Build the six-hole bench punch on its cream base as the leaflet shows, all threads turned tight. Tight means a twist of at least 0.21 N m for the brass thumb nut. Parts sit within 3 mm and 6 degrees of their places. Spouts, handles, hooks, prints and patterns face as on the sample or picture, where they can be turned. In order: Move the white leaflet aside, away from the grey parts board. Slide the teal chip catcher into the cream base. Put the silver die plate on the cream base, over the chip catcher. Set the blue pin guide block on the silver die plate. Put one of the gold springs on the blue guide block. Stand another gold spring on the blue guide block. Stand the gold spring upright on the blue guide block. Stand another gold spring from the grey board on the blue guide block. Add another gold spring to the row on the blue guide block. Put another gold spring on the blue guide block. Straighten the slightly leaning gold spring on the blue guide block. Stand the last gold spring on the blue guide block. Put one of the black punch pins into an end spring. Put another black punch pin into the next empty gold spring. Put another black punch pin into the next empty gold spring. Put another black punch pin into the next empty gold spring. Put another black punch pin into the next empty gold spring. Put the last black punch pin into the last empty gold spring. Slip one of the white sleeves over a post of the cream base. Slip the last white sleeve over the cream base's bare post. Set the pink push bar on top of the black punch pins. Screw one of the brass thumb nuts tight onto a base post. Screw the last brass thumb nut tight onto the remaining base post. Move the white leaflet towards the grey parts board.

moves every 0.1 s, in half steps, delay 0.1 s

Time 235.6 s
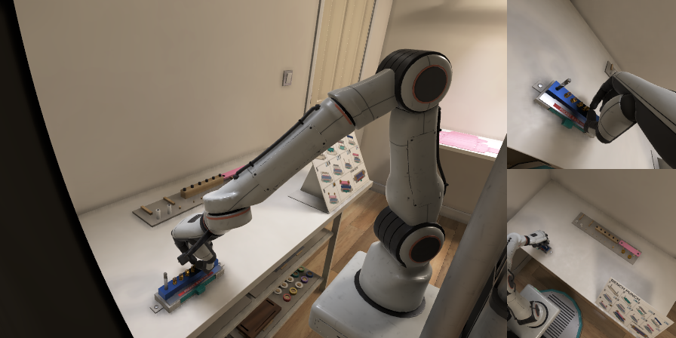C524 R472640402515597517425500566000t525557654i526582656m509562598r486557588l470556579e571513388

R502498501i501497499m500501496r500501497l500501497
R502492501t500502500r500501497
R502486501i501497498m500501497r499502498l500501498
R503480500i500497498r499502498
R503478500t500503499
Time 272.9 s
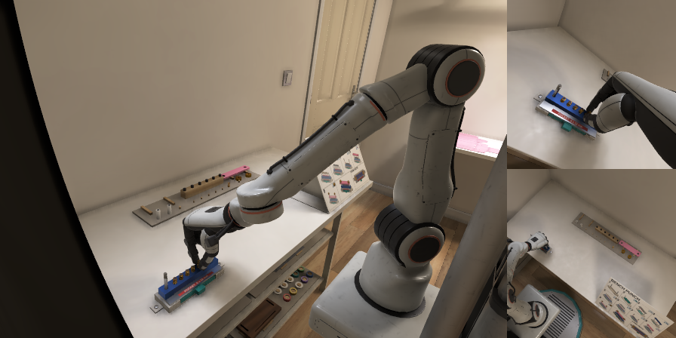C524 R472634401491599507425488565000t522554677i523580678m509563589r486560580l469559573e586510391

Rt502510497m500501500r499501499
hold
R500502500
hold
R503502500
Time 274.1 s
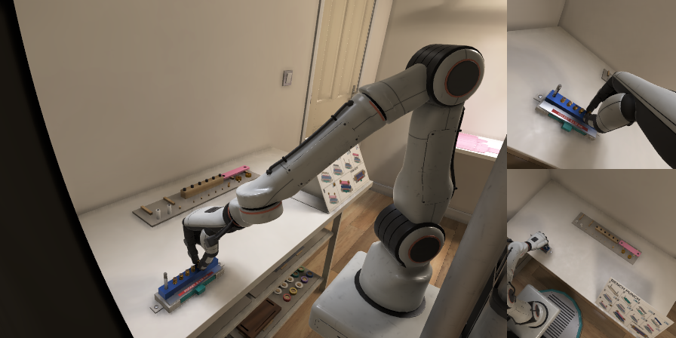C524 R472635401491599507425489565000t522554677i523580678m509564589r485561579l469560572e586510391

hold
hold
hold
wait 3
R503500500502500501500
R503500500503500505500
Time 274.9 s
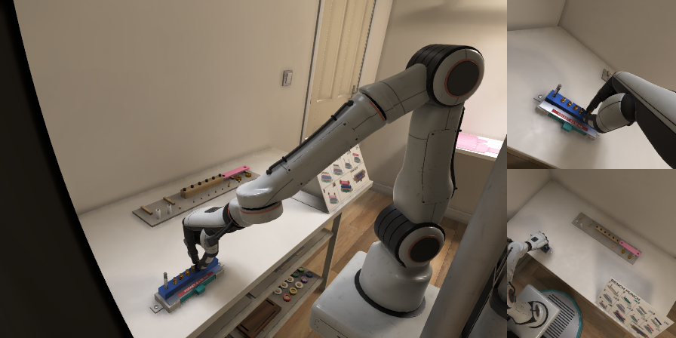C524 R472635401491599507425489565000t522554677i523580678m509564589r485561579l469560572e586510391

R503500500505500507500
R504500498503500505500
R504500498503500505500
R503500500
R503500500502500501500
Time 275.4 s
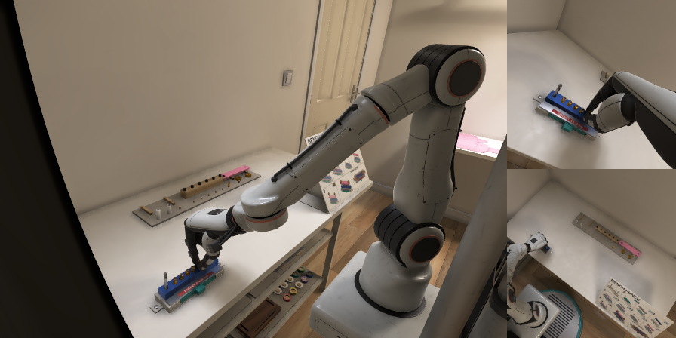C524 R472635401487599511425483564000t522554677i523580678m509564589r485561579l469560572e586510390

hold
R503500500
R503500500
hold
R502500501497500498500
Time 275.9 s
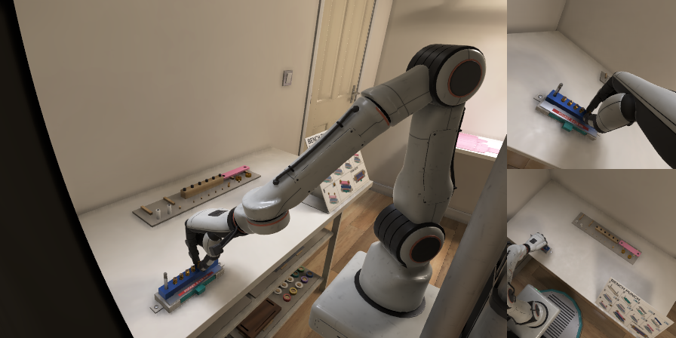C524 R473635400486598511425482564000t522554676i523580678m509564589r485561579l469560572e586510390

R500500503495500496500
R500498503497500495500
hold
hold
R500500500
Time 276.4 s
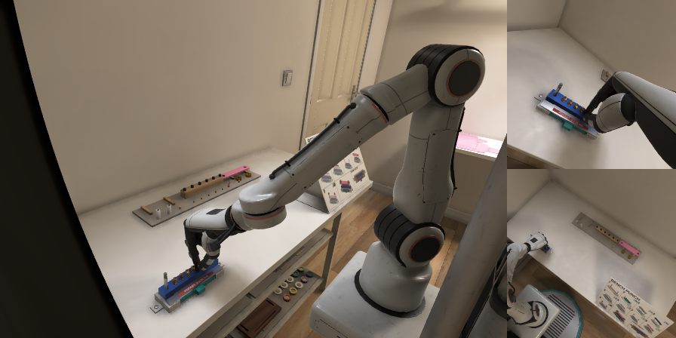C524 R473635400490599509425486564000t522554676i523580678m509564589r485561579l469560572e586510391

hold
hold
R500498503497500498500
R500500503495500496500
R499500504495500496500
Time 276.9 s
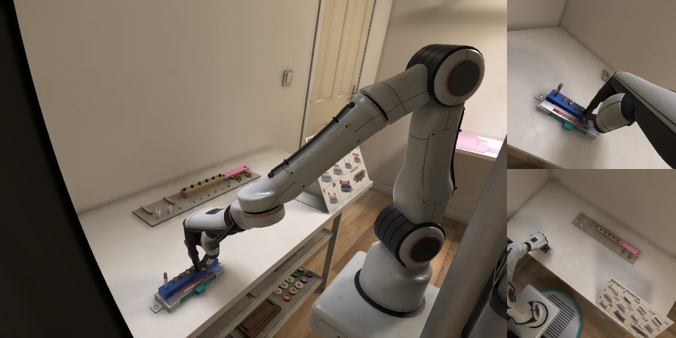C524 R472635400491599508425488565000t522555676i523580678m509564589r485561579l469560572e586510391

R499500504495500496500
R499500504497500498500
R500500503498500496500
Rt500509497
R502500501500500500500
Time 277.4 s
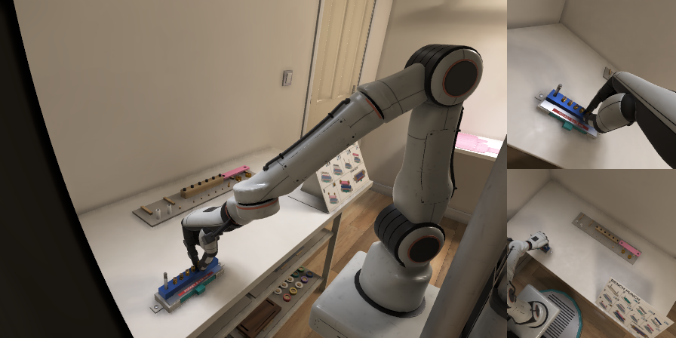C524 R472635401494600505424493565000t522555676i523580678m509564589r485561579l469560572e585510391

hold
hold
Rt500507498i501493498
Rt500502499i500498499
Rt500499500i500501500
Rt500498500i500501500
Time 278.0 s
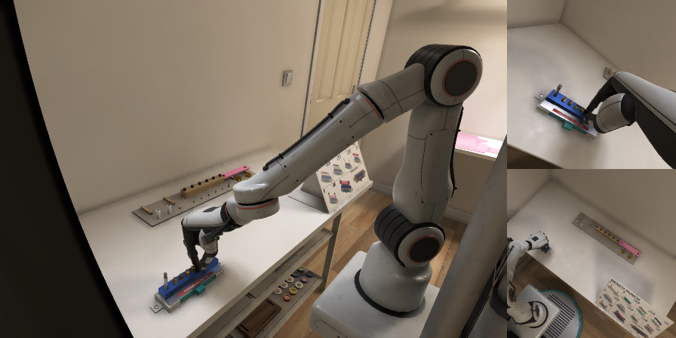C524 R472635401494600505424492565000t522554676i523581678m509564589r485561579l469560572e585510391

Rt500498500i500501500
R502500501t500497500i500502500
Rt500497500i499503499
Rt500496500
Ri500501500
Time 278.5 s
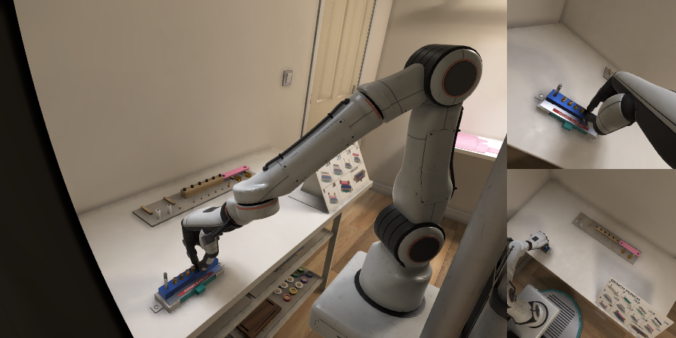C524 R472635401494600505424492565002t522551676i522584677m509564589r485561579l469560572e585510391

hold
Rt501500500i500499500r501500500l499500500
Ri500499500
Rt500501500
R502498501
R502490501r499500500l501500500
R502478501
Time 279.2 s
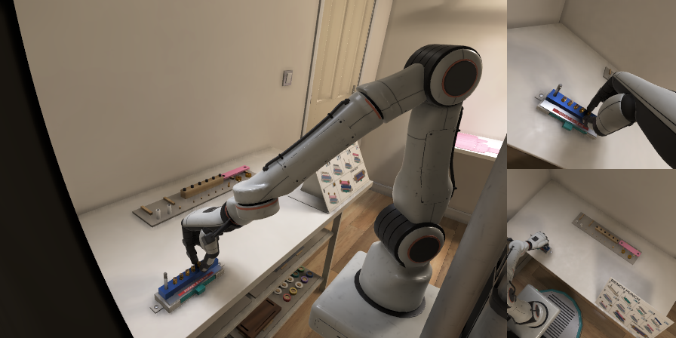C524 R472635401494600505424492565004t522550676i523585678m509564589r486560579l467559572e585510391

R503460502t500499500m500500503r500498503l502498503
R502446507m500498510r500497509l501499505
R504434524t500498500i499500500m500499507r500499507l501499506
R504432544m499499510r500499504l500499503
R505440571m499499507r500500503l501497505
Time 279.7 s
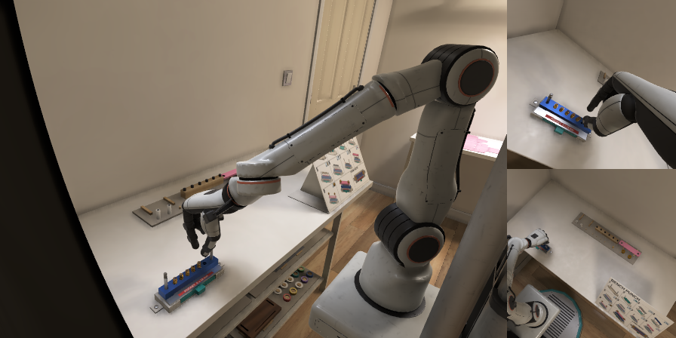C524 R473622404494600505424492565004t522548676i522585678m509563597r486558587l469558578e593509392

R509458589m500499507
R510468600502500501500m500500503r500500503l501498504
R510474600i500501500m500500502r500500503l501500503
R509478601t500500501r500500503
R509484601m500500501r500500503
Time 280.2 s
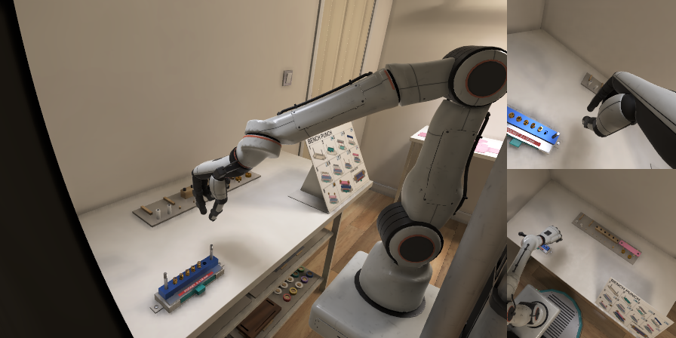C524 R475612428494600504424492565004t522548676i522585678m509562605r486557591l470555583e600509391

R509488604l500500501
R511490603
R511494603503500502500
R511498603
R511504603
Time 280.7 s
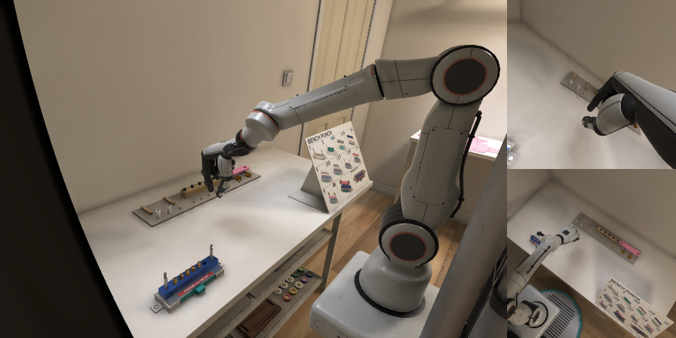C524 R476610456493600504424492564005t522548677i522585678m509562605r486557594l470555585e595509392

R511508603
R511514603
R511518603504500501500
R509522599
R509524599
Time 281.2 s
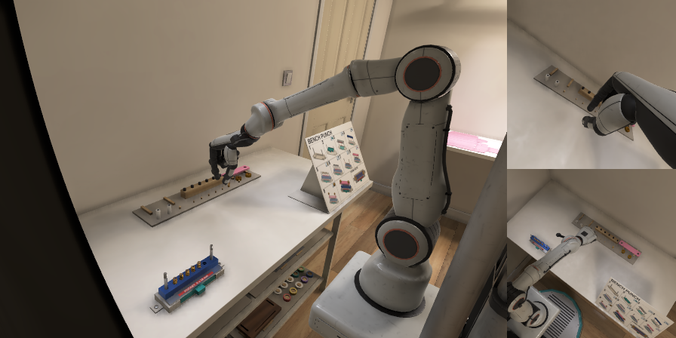C524 R479613484493600505424491564005t522548677i522585678m509562605r486557594l470555585e585510401

R510528597
R511532596
R508536596503502502500
R507538592
R509538586
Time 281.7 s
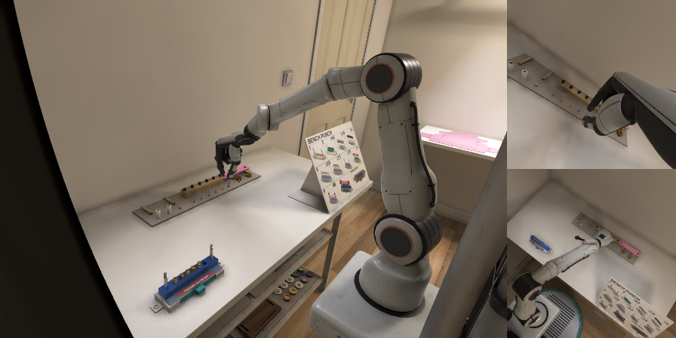C524 R480620508492600506424491564005t522548677i522585678m509562605r486557594l470555585e575515417

R508536577
R506532566
R503524551
R503516535
R500510520
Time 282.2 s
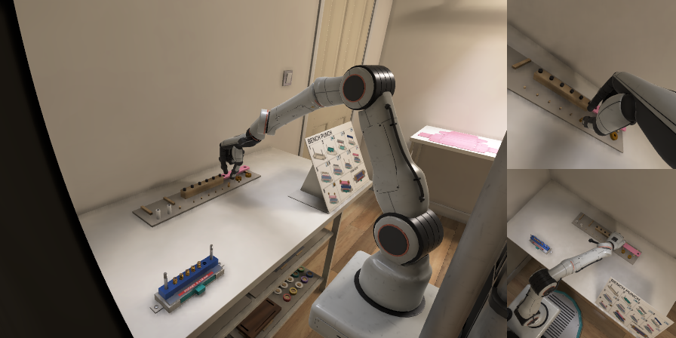C524 R482630530492600506424490564005t522548677i522585678m509562605r486557594l470555585e569523431

R501504508
hold
R500500497502500501500
hold
hold
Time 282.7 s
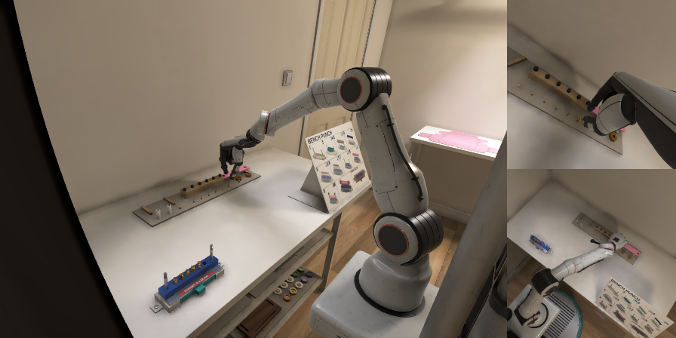C524 R482631532492599507424489564005t522548677i522585678m509562605r486557594l470555585e568525434

hold
hold
hold
R502498497
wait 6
R501504498
R501512498
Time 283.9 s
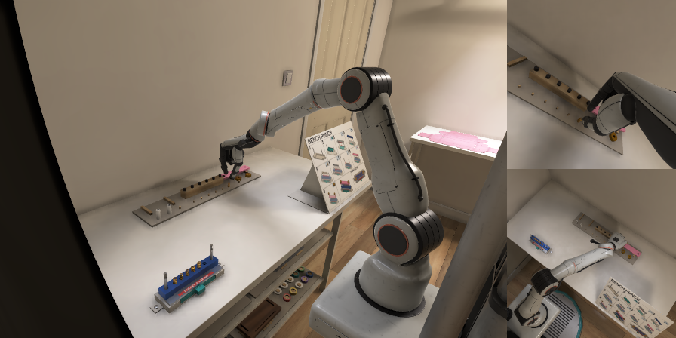C524 R482631532492599507424489564005t522548677i522585678m509562605r486557594l470555585e568524433

R500524497
R500532497
R501532498
R503528500500500500500
R503522500
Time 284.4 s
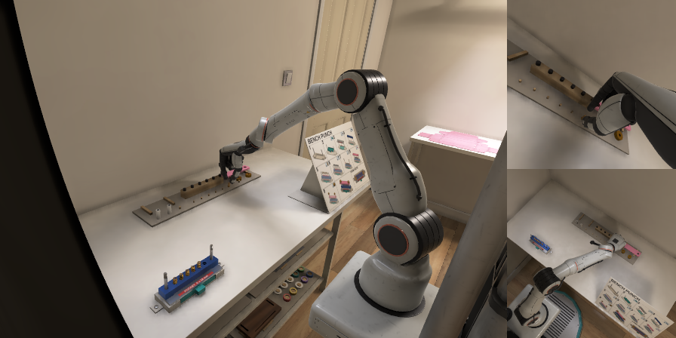C524 R482637531492599507424489564005t522548677i522585678m509562605r486557594l470555585e566526436

R501514498
hold
hold
R501498498
hold
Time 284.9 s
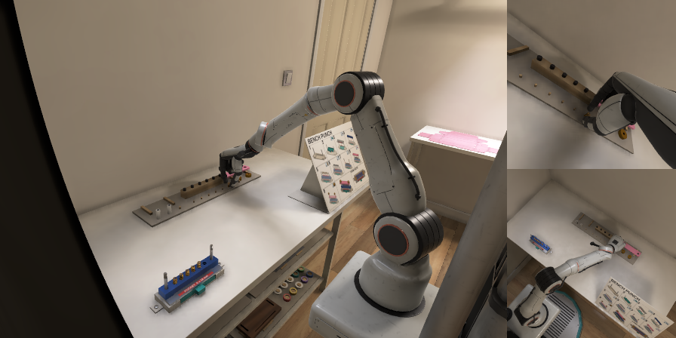C524 R482642531492599507424489564005t522548677i522585678m509562605r486557594l470555585e566527437

Rt500504500i500498500
Rt499506499i500496500
Ri500496500
Rt500505500i501496500
Rt500499500i500498500
Rt501502499i501497499m500500499l501500499
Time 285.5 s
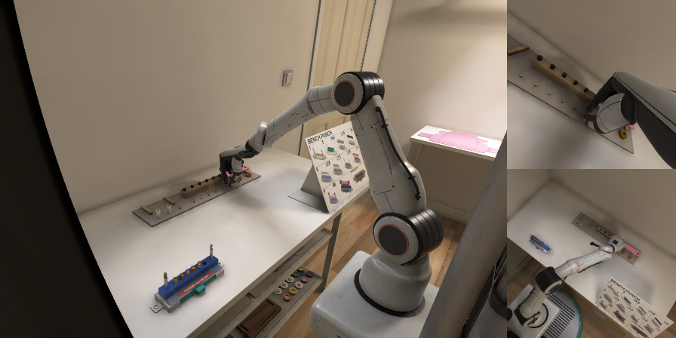C524 R482642531492599507424489564000t521553677i523582678m509562605r486557594l470555585e565527437

Rt501506498i501494498m500500496r500500496l501501497
Rt501510497i501492497m500499495l501501496
Rm500500495r500500496l501501496
Rt501509497i501492497m500500495r500500496l501501496
Rm500500495r500500496
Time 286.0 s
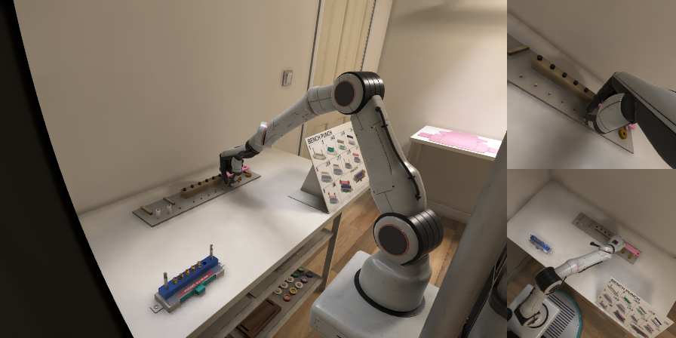C524 R482642531492599507424489564000t521554676i523580677m509562600r486557589l470556580e565527437

Rm500500496r500501496l500501497
Ri501493498m500500496r500501496l500501497
Rm500500496r499501496l500501497
R500490500
R501480498m500500496r499501497l500501497
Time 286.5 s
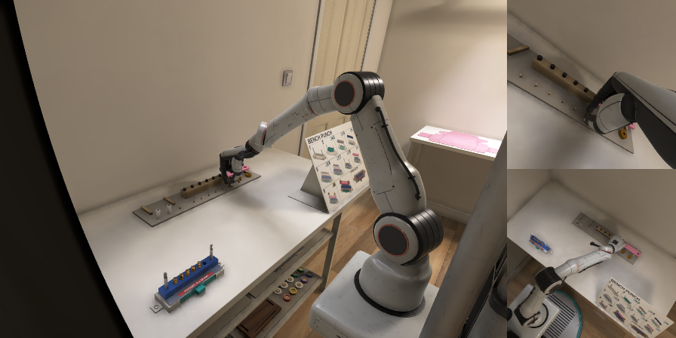C524 R482642531492599507424489564000t522554676i523580678m509562594r486558584l470558576e565527437

R501466496
R499458489m500501497r500502498l500501498
R495452468501500498500
R492450445504500498500m500502499r500502499
R487448423504498498500
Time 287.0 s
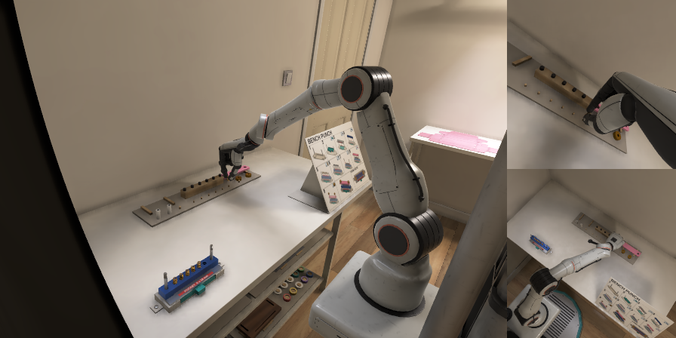C524 R481632527492599508424489564000t522554676i523580678m509563590r486560580l469559573e568524432

R484452411504498498500
R481456401504500498500
R481458401505500497500
R483460402505498497500
R481462398504498498500
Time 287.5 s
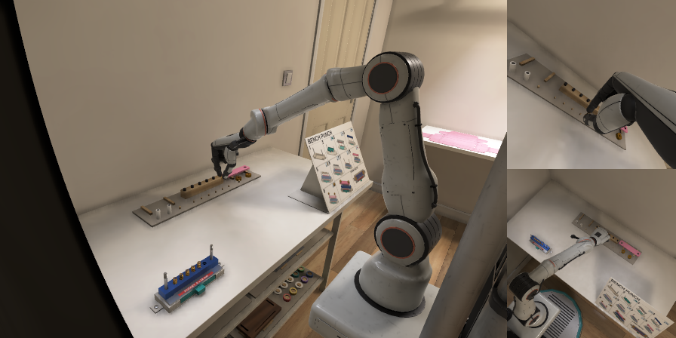C524 R476619503493599514424486563000t522554676i523580678m509564589r486561580l469559572e574515414

R481466398502500497500
R481470395502500497500
R479474394505500497500
R479480394
R480484393502498497500
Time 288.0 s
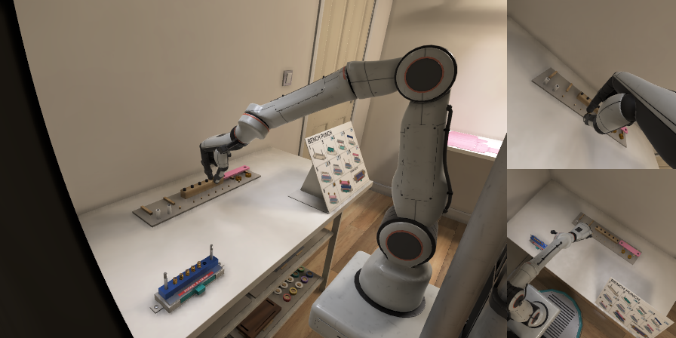C524 R472612478495598518423484562000t522554676i523580678m509564589r486561580l469559572e584510400

R483490392505498497500
R487494390505500497500
R491498391504500498500
R497504391502500497500
R503510390502498497500
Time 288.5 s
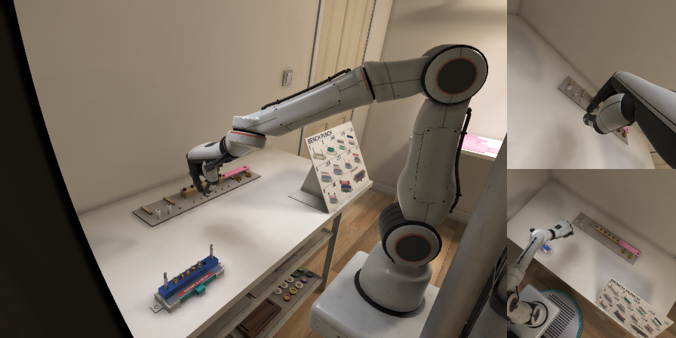C524 R468608447496597525423481561000t522554676i523580678m509564589r486561580l469559572e590509393

R507514394502498497500
R513516393502500497500
R519520395504500495500
R522526398504500495500
R522538408502500497500
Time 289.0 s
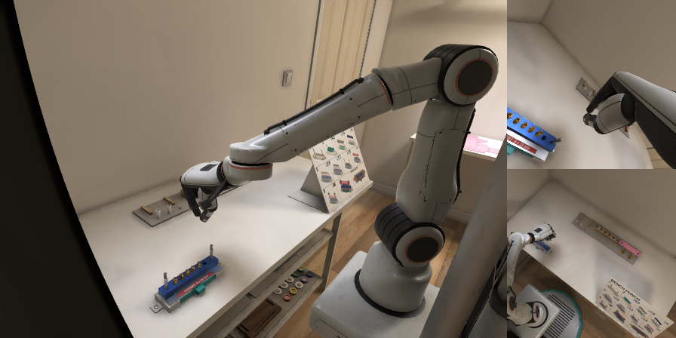C524 R470612421497596529423479560000t522554676i523580678m509564589r486561580l469559572e593509392

R522550421501500496500
R516556447
R511556470
R507544488
R504530495498500499500
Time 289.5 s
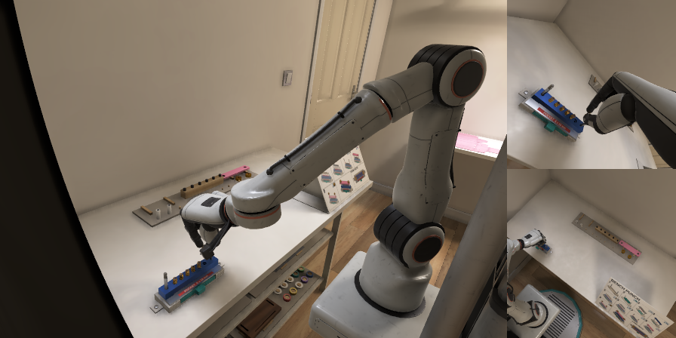C524 R474624404499595532423479560000t522554676i523580678m509564589r486561580l469559572e586510390

R503514500
hold
hold
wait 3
R502498504
hold
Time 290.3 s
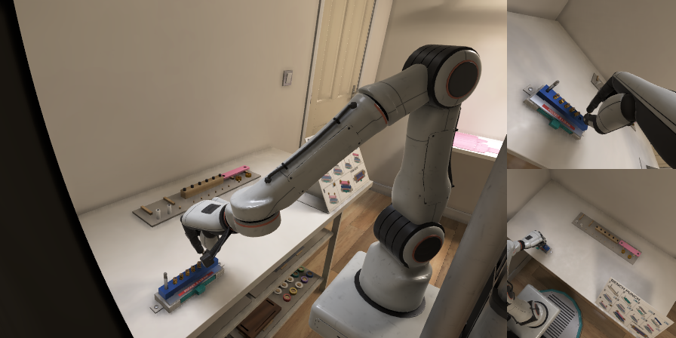C524 R475628403499595531423480560000t522554676i523580678m509564589r486561580l469559572e583510389

hold
hold
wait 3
R502504501
R502510501
R502516501
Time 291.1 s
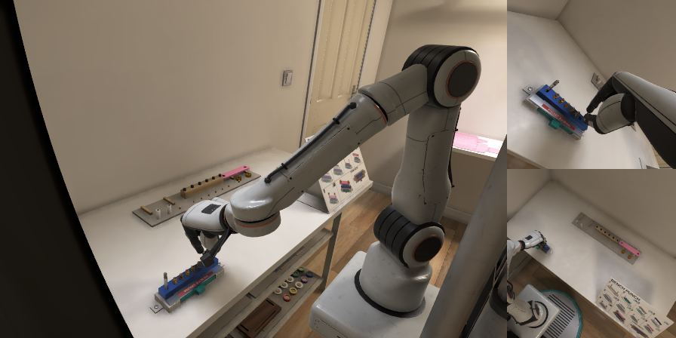C524 R475628403499595531423480560000t522554676i523580678m509564589r486561580l469559572e583510389

R502520501500498500500
R502518501
R503514502
R503508500
hold
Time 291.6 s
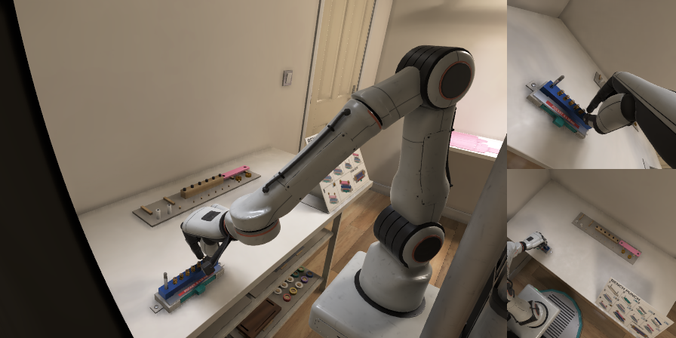C524 R475633403499595531422480559000t522554676i523580678m509564589r486561580l469559572e580511388

R501500498
R501500498
R501500498499500502500t499508498i501492498
R501500498496500502500
R503500502490502503500
R503498505486502504500t501509498i501491497
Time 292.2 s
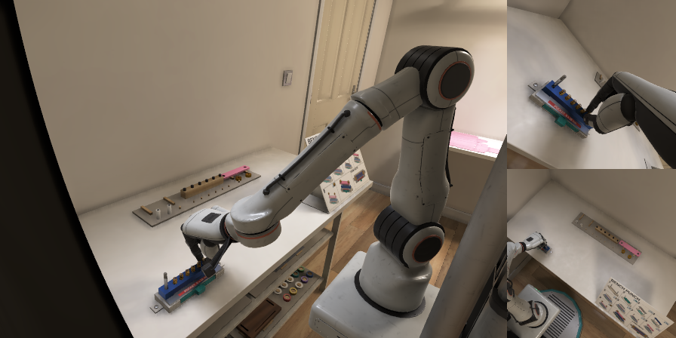C524 R475634402498595531422480559000t521554676i523580678m509564589r486561580l469559572e580511388

R504498508482502506500t501506499i501494498
R504498511482500506500t501503499i500496499m500499501r500500501l501499501
R504500511483500505500m500499503r500499502l501499502
R504498508485500503500t502504499i501496499m500499504r500499503l501499503
R502500507489502501500t501504499
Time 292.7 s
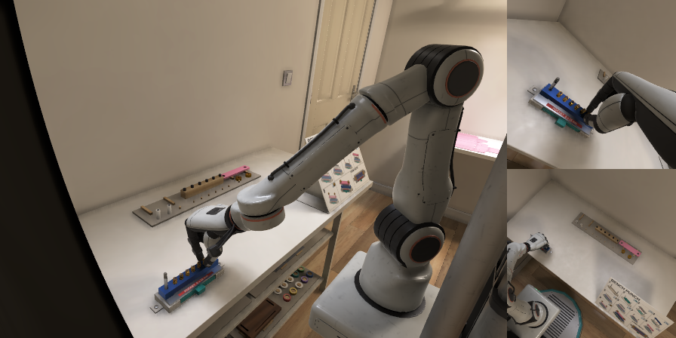C524 R475634403494599516423486563000t520554676i523580678m510563590r486560581l469559573e586510390

R502498504493502502500
R500500503497500500500m500500502r500499501l501499501
hold
hold
hold
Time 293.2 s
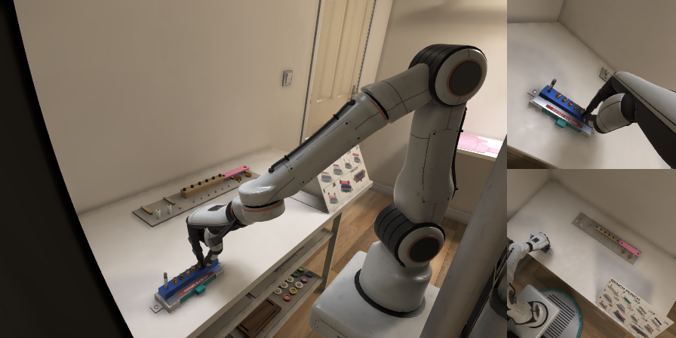C524 R475635404494599510424489564000t521553677i523580678m510563594r486559584l470557576e587510391

hold
Rt501503499i500498499
Rt500501500i500499500
Rt500499500i500501500
Rt500498500i500501500
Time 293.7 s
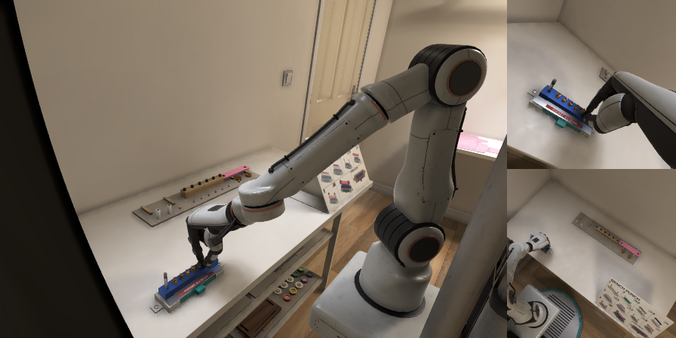C524 R475635404494599510424489564000t521553677i523581678m510563595r486559584l470557576e587510391

Rt500498500i500502500
Rt500497500i500503500
Rt500497500i499504500
Rm500500503r500498504l500498503
Rm499501505r500497505l500499505
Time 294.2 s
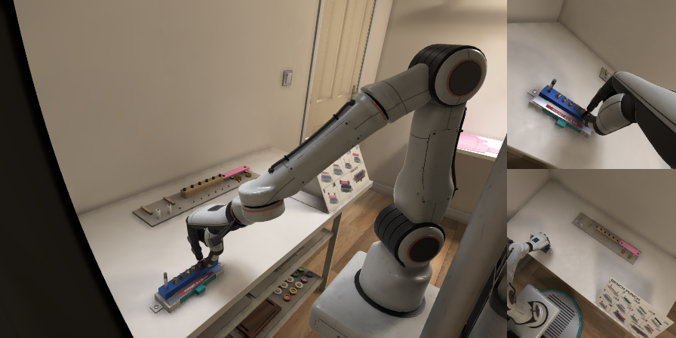C524 R475635404494599510424489564004t521549677i523584678m510563595r486559584l470557576e587510391

Rt501499500r500497505l500499505
Rm499500503r500500503l501500505
Rm500500503r500500503l501500502
Rm500500503l501500503
Rm500500503r500500503l500500502
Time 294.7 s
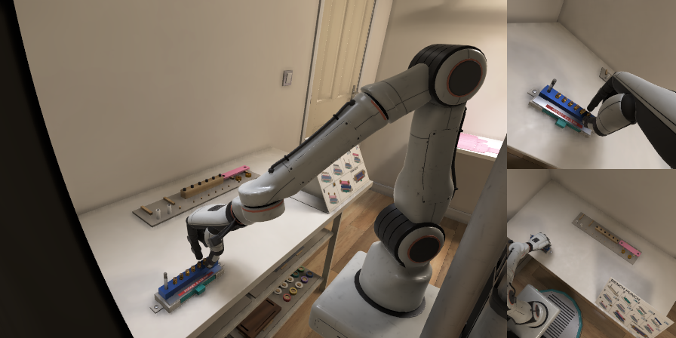C524 R475635404494599510424489564005t521548677i522586678m509563601r486556591l470556583e587510391

hold
R503496500m500499502r500501502
R503488500
R502478501
R502464501m500499501
R503452502
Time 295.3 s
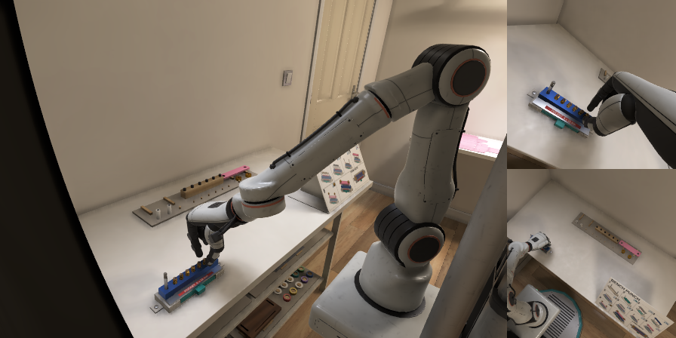C524 R475632404494599510424489564005t521548677i522586678m509563605r486557594l470556585e589510391

R502446501
R502450501
R502462501
R502476501
R500488500
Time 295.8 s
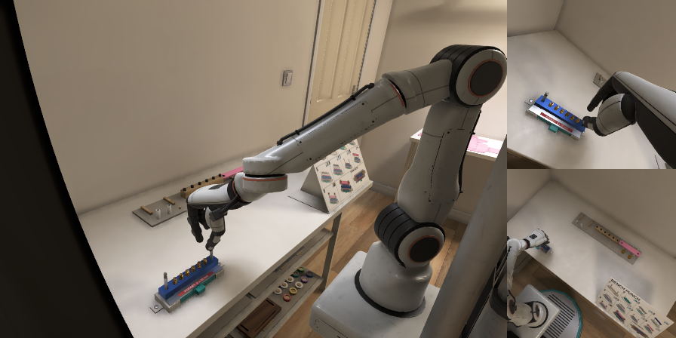C524 R475620404494599510424489564005t521548677i522586678m509562605r486557594l470556585e597509392

hold
R502500501
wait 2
Rt500492502i499511502
Rt499472504i498532504
Rt499452502i498546501
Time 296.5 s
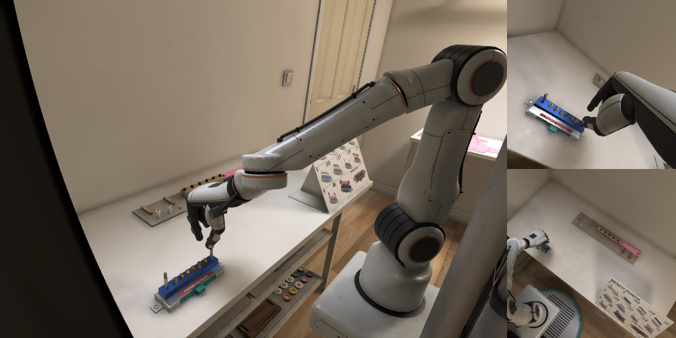C524 R475619404494599510424489564005t521548677i522586678m509562605r486557594l470556585e598509392

Rt500448497i500546497
Rt501463494i501533494
hold
hold
hold
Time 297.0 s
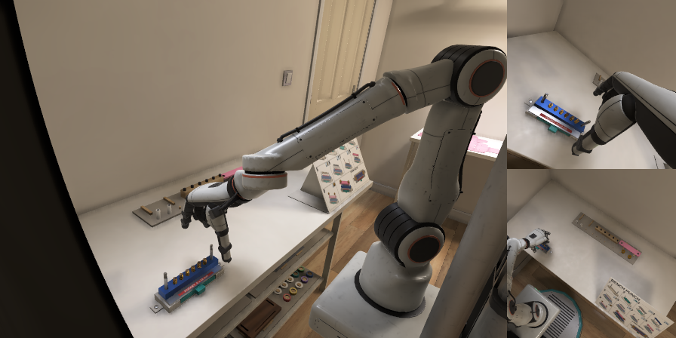C524 R475619404494599510424489564097t521487676i521647677m509562605r486557594l470556585e598509392

Rt500499500
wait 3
R501500511t500509502i500497501
R501500524t500515502i500492502
R503502538497500500500t500516501i500489502
R503504551t500511500i500489501
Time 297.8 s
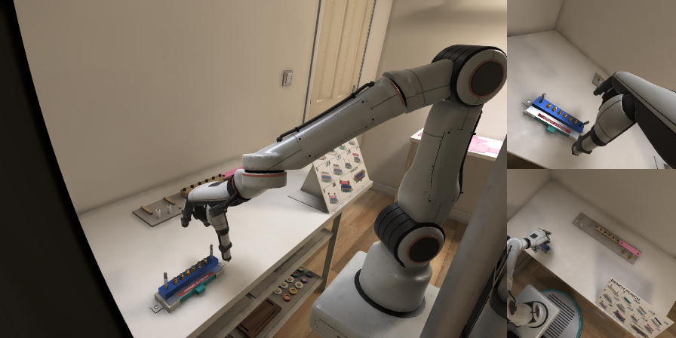C524 R475619406494599510424489564090t522492677i521645677m509562605r486557594l470556585e598509392

R502504555t500510500i500489500
R501504557500500500500t500512500i500490500
R500504558498500499500t500513500i500490500
R500504558t500511500i500490500
R498504557t500509499i500490500
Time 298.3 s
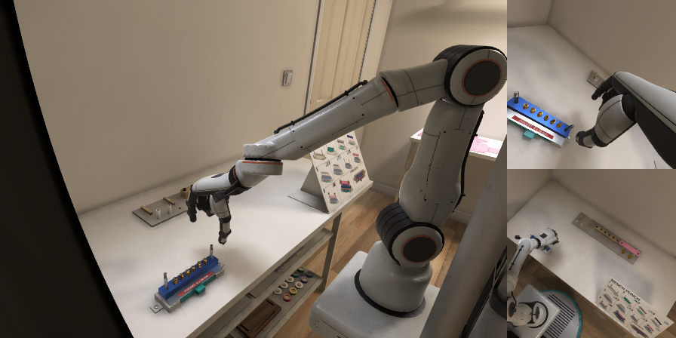C524 R475621421495600508423491564061t522512677i522627678m509562605r486557594l470556585e597509392

R497504556500502500500t500508494i500490500
R497504556t500509487i500489493
R493502558t500508485i500489487
R491504557500500500500t500503491i502488479
R491504557t502505490i502490485
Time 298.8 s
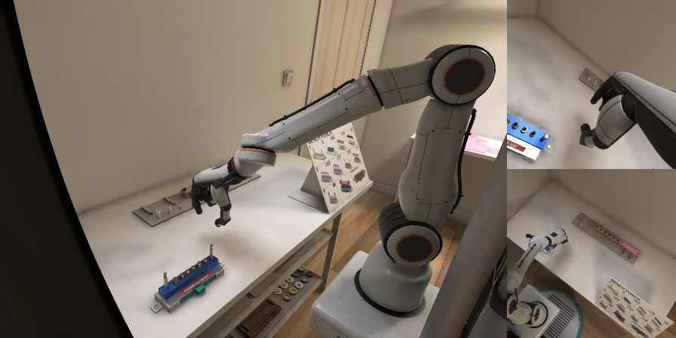C524 R473622436496600507424492564036t522527665i522608672m509562605r486557594l470556585e592509393

R489504555500500500500t502509493i502490492
R485504554t502513494i501490498
R484504553500500500500i501489500
R481502554i500495500
R479502552i500496500
